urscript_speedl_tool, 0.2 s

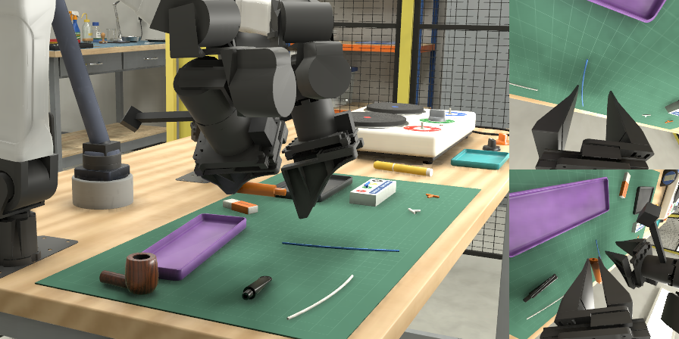R -29 216 948, 36 72 60, 19 -68 70, 15. L 74 269 1046, 28 96 -4, 24 -3 97, 51. Camera 322, 0 21 98, 100 -1 0

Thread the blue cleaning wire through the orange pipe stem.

speedl(in_tool([0.016, 0.023, -0.018, -0.23, -0.14, 0.55]), a=5) # right
rq_move(211) # right
speedl(in_tool([0.000, 0.000, 0.000, 0.00, 0.00, 0.00]), a=5) # left
rq_move(82) # left
